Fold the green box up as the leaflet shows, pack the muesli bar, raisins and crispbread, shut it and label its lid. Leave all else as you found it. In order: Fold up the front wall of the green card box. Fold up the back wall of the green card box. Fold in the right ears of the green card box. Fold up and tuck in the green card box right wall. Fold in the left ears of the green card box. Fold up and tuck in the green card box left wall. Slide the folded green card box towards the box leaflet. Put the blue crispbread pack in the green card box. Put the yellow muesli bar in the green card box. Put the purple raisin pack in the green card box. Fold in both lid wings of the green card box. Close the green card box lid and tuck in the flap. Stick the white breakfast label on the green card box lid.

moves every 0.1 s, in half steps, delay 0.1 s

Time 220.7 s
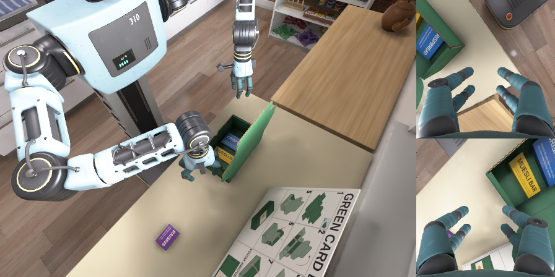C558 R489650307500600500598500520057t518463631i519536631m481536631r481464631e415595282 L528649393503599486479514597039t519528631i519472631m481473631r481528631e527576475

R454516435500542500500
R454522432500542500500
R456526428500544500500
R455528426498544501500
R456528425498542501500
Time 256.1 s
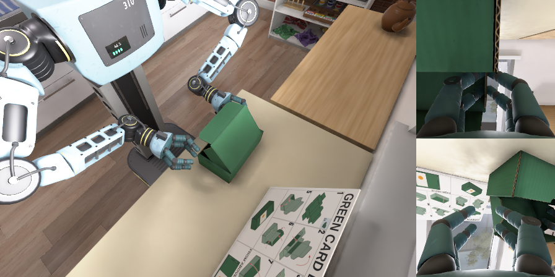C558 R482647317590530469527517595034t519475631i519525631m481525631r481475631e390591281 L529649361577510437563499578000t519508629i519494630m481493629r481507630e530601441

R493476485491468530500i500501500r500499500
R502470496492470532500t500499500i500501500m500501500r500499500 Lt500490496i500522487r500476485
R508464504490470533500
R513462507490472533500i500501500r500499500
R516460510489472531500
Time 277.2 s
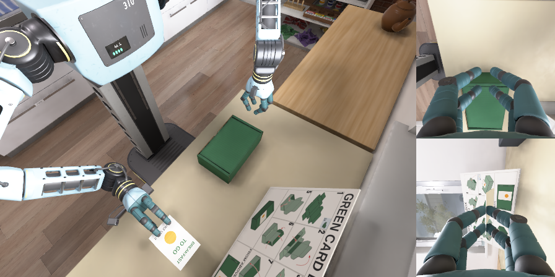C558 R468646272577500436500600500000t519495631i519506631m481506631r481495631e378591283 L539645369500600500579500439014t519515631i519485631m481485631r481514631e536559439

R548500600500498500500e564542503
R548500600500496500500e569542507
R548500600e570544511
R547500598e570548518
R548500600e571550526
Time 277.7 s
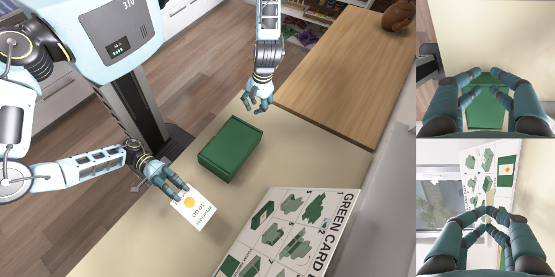C558 R479646294578500437500600500000t519495631i519506630m481506631r481495631e393601285 L539645369500600500579500439014t519515631i519485631m481485631r481514631e536559439

R548500600500498500500e572550533
R548500600e571548538
R547500598500496500500e570546544
R547500598e570544550
R547500598
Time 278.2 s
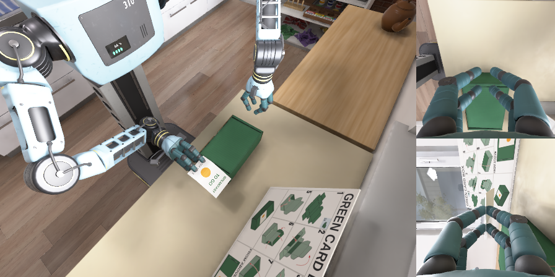C558 R491646317578500438500600500000t519495631i519506630m481506631r481495631e409612294 L539645369500600500579500439014t519515631i519485631m481485631r481514631e536559439

R547500598
R547498595500498500500
R545500592
R538500580500496500500
R530500563
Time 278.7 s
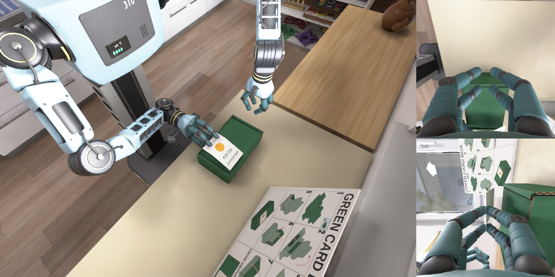C558 R501646338579500439500600500000t519495631i519506630m481506631r481495631e422621309 L539645369500600500579500439014t519515631i519485631m481485631r481514631e536559439

R515500539
hold
hold
hold
hold
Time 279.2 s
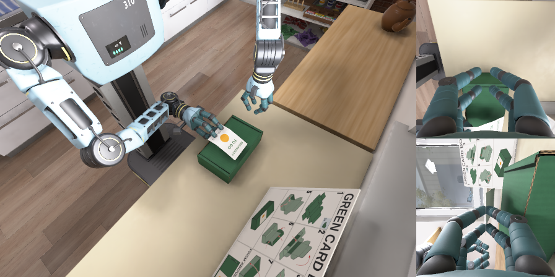C558 R504646343580500439500600500000t519495631i519506630m481506631r481495631e425622313 L539645369500600500579500439014t519515631i519485631m481485631r481514631e536559439

hold
R496498498
R496500498
R496500498
hold
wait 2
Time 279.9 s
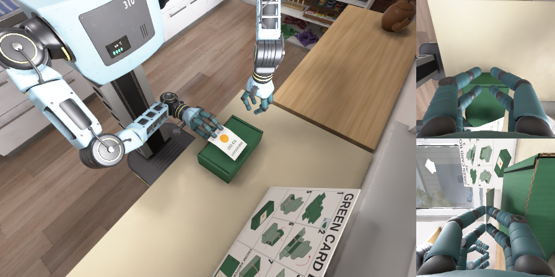C558 R503646342580500440500600500000t519495631i519506630m481506631r481495631e424622312 L539645369500600500579500439014t519515631i519485631m481485631r481514631e536559439

R503506500507500509500e505494496
R506512501516500520500 L495500497
R506512501521500527500 L485500474
R503512500524500530500 L474502447499500498500
R500510497524500530500 L464504422
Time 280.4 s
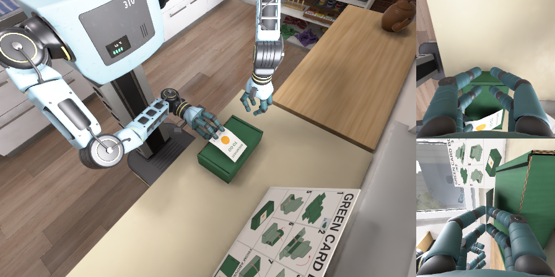C558 R505649343579515440488599509000t519495631i519506630m481506631r481495631e425621312 L538646366500600500579500439013t519515631i519485631m481485631r481514631e536559437

R500510497524500530500i500484491r500516492 L457506407498500497500
R500508497524500530500 L452506400e481512405
R500506500521500527500 L451506399496500498500e474512403
R500504500515500519500 L450512402496500498500e469516405
R498500501 L452516410e465520410
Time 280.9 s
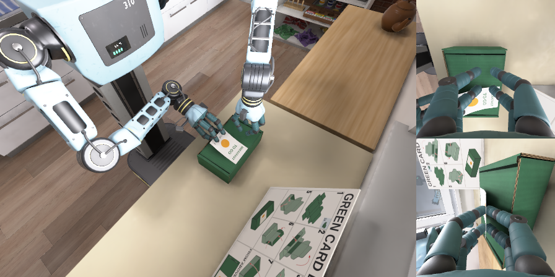C558 R505652342571544446465590527000t519495631i519506630m481506631r481495631e423620309 L528648343502600499579498439013t519515631i519485631m481485631r481514631e532563414

L456526428e467528426
L466532448
R498500501 L476534470
L490532487
L496528498
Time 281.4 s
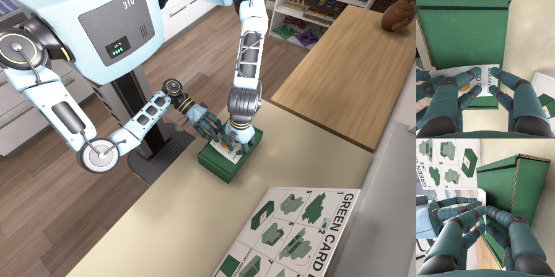C558 R505652342571546446464589528000t519495631i519506630m481506631r481495631e423620309 L521654332502600498579497439013t519515631i519485631m481485631r481514631e526568402

L498526501499500498500
L497520502i500499500
hold
hold
R498494501t500507497i500488494m500487494r500512494 Li500498501m500498501r500501501
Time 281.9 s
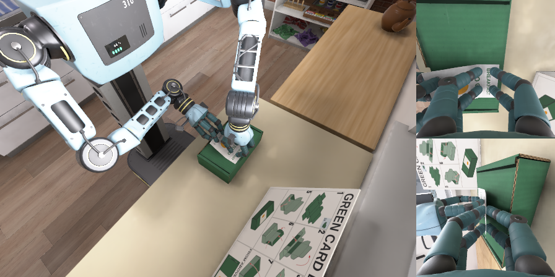C558 R505652342571545446464589528000t519495631i519506630m481506631r481494631e423620309 L521656331504600498579496439012t519515631i519487630m481487630r481514630e526569402

R498490501t500502499i500496498m500496498r500504498 Lt500500501
Rt500499500i500501500m500501500r500499500
R497494502t500497500i500503500m500503500r500497500 Li500497501m500498502
R495496504t500495500i500505500m500505500r500495500 Lm500498502r500502501
R495498504t500491500i500508500m500508499r500492500
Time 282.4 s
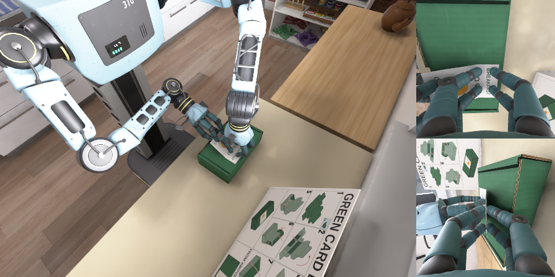C558 R505651342571545446464589528002t519492631i519510631m481511632r481492631e423620309 L521656331503600497579496439012t519514631i519486631m481486631r481514631e526569402

Rt500493500m500506498 Lt499501501m500497502
R495498504t500496500i500503500m500504498
Li500497502
R495498507m500499498 Lr500503502
Rm500498498 Lm500496502
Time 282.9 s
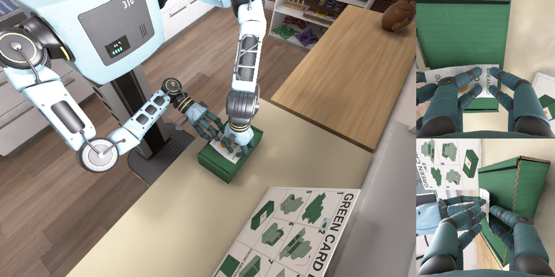C558 R504651342571545446464589528014t519485631i519515631m481519631r481485631e423620309 L521656331503600497579496439011t519514631i519486631m481486631r481514631e526569402

R495498507m500497498 Li500496502
R495498507m500496498
Rm500495499
R495498507 Lr500504501
Rm500495499 Li500495501m500495502
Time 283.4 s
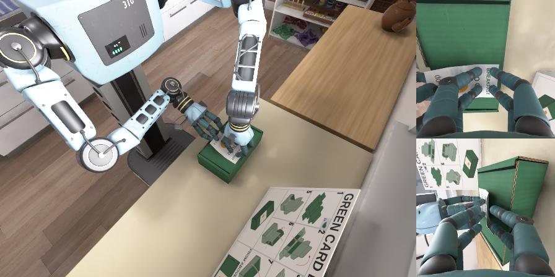C558 R504651343571545446464589528014t519485631i519515631m481516631r481485631e423620309 L521655331503600497579496439011t518514631i519486631m481486631r481513631e526569402

Lt500502501
hold
Rm500497499
Lr500505502
Li500495502m500494502
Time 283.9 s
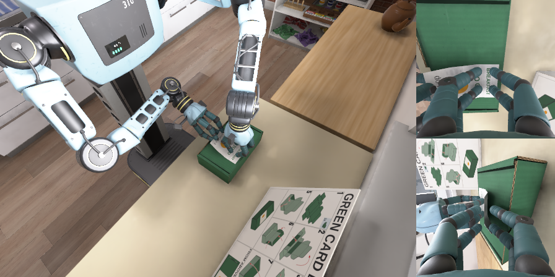C558 R504651343571545446464589528014t519485631i519515631m481514631r481485631e423620309 L521656331503600497579496439011t518514631i519486631m481486631r481514631e526569402

hold
R497500502m500501500 Li500494502
Rm500502501
hold
R498500501 Lt500503501m500493502
